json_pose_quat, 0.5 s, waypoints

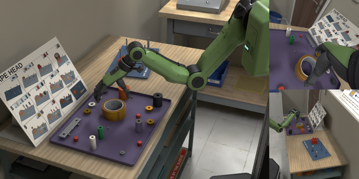R 631 -118 90, 0 0 -100, 99 11 0, 96, tips 15 -18 120, 21 111 121, 4 112 122, -13 113 118. Base. Camera 671 1121 918, -9 -84 -54, -99 12 -2
{"arm": {"position": [0.631, -0.118, 0.090], "rotation": [0.001, -0.667, -0.745, 0.000], "gripper": 0.096, "thumb": [0.015, -0.018, 0.120], "index": [0.021, 0.111, 0.121], "middle": [0.004, 0.112, 0.122], "ring": [-0.013, 0.113, 0.118]}, "base": [0.000, 0.000, 0.000]}

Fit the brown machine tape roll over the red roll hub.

{"arm": {"position": [0.631, -0.115, 0.052], "rotation": [0.001, -0.664, -0.748, 0.000], "middle": [0.004, 0.112, 0.123], "ring": [-0.013, 0.113, 0.119]}, "base": [0.000, 0.000, -0.001]}
